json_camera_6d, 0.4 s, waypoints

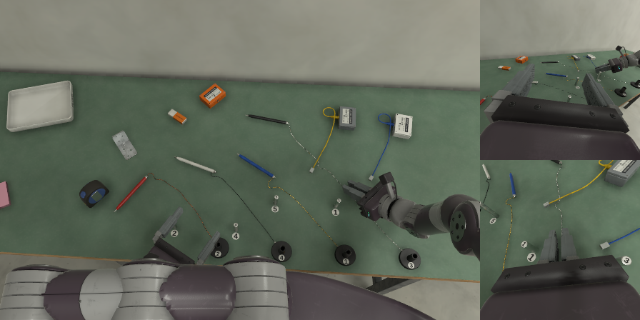R 309 78 1108, -53 -30 79, 75 -60 28, 12. L -100 151 912, 53 -74 42, 84 51 -18, 94. Camera 1922, -2 -43 -90
{"right": {"position": [0.309, 0.078, 1.108], "rotation": [-0.393, -0.741, -0.545, 0.750, -0.601, 0.276], "gripper": 0.012}, "left": {"position": [-0.100, 0.151, 0.912], "rotation": [0.076, -0.450, -0.890, 0.842, 0.507, -0.185], "gripper": 0.094}}

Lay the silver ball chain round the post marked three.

{"right": {"position": [0.306, 0.083, 1.124], "rotation": [-0.393, -0.740, -0.545, 0.752, -0.600, 0.272], "gripper": 0.012}, "left": {"position": [-0.100, 0.151, 0.912], "rotation": [0.076, -0.448, -0.891, 0.842, 0.508, -0.184], "gripper": 0.094}}
